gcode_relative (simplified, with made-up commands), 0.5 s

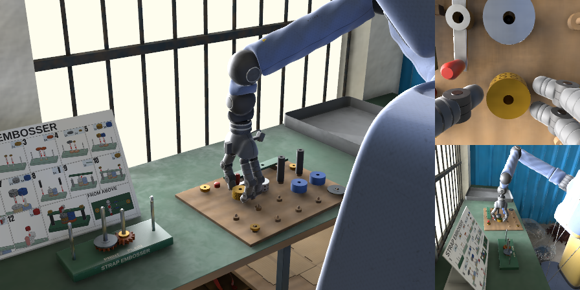R 688 -176 861, -1 0 -100, -100 10 1, 52, tips 0 -38 177, 15 37 178, -15 37 178. Camera -291 751 1581, 70 -60 -40, -65 -76 0

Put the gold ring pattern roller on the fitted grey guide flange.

G91 G1 X0.3 Y-0.3 Z-0.4 A0.0 B0.0 C0.0 S40.0
M100 (thumb) 0.0 7.2 0.0
M100 (index) 0.0 -6.6 0.0
M100 (middle) 0.0 -7.2 0.0
